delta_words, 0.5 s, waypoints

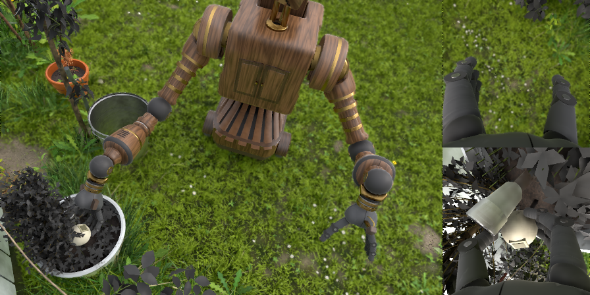R -373 1060 419, -30 67 -68, 74 61 28, 56, tips 0 -33 144, 23 21 144, 0 41 147, -23 44 147. L 513 912 347, -14 85 -50, -96 0 28, 126, tips 0 76 145, 23 -74 147, 0 -74 147, -23 -74 147. Camera 1316, 9 79 61, 99 -12 0

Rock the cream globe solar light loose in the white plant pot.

R right 4 up 5 away 3 tipnear 2 cw 3 tipleft 1 close 15t500525492i500500500m500477496r500477496 L away 1
